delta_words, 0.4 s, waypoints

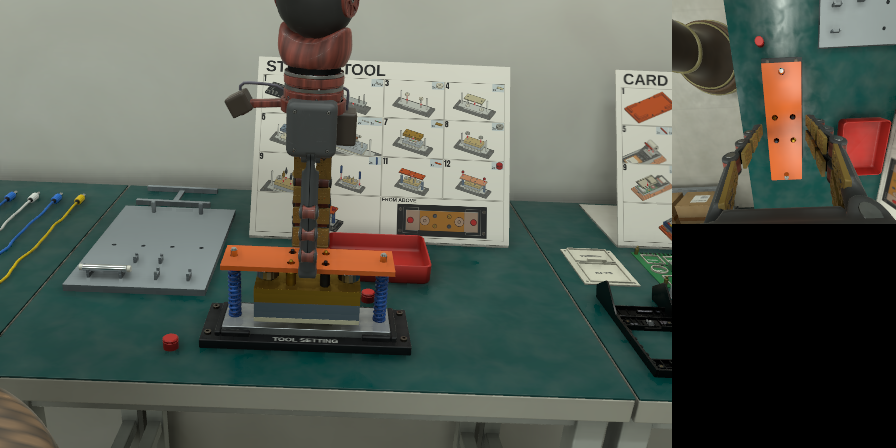R -18 328 708, 0 100 0, 1 0 100, 70. Camera 1246, 2 39 92, 100 -4 0

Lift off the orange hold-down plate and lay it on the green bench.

R right 0 tipaway 0 close 24
